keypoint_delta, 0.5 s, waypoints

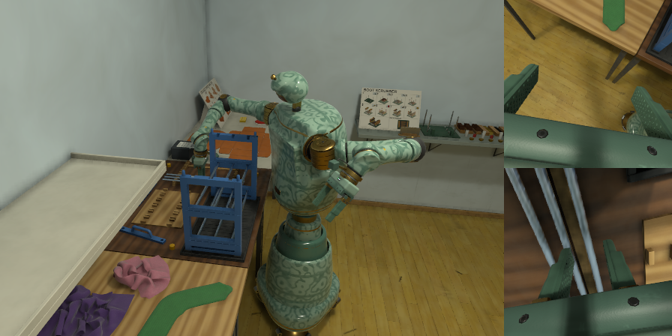R -243 942 1735, 0 100 0, -15 0 -99, 36. L 236 662 1014, -59 78 -22, -17 15 97, 110. Base. Camera 1004, 1 46 89, 100 -2 0

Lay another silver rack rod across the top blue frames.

R500500500497499483503499517 L500500500 B500500500
